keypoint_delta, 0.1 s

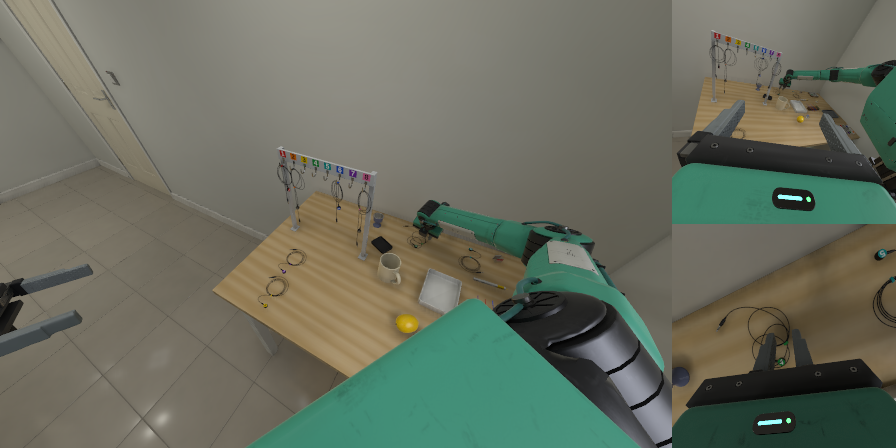R 404 726 685, 29 91 31, 73 0 -68, 24. L -403 316 175, 79 15 59, 61 -18 -77, 110. Base. Head -29 44. Camera 782, 0 69 72, 100 0 0

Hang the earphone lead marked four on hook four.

R501515504501499503509499489 L500500500500500500500500500 B500500500
